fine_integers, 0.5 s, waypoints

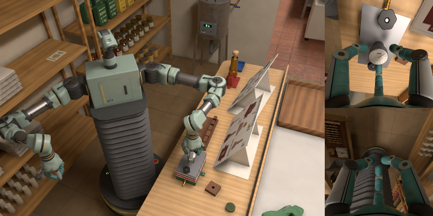R 432 -351 182, 0 0 -100, -89 -45 0, 14, tips 0 -15 147, 13 8 147, -13 8 146. L 463 307 131, 0 0 -100, -8 100 0, 53, tips 0 34 146, 30 -17 146, -30 -17 146. Base. Camera 1314 -12 1278, -73 16 -67, 25 97 -5
43233,-35071,18159,-26708,16526,-6,1366,0,-1489,14664,1255,750,14651,-1297,751,14611,46284,30740,13089,1203,-31384,13,5261,0,3434,14620,2986,-1719,14637,-2954,-1708,14645,0,0,0

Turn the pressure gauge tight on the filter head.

43233,-35064,18169,-26710,16529,-15,1390,0,-1445,14664,1275,768,14663,-1270,755,14610,46290,30738,13088,-9153,-30021,9,2358,0,1846,14287,1121,-659,14044,-1074,-646,14042,-4,5,0
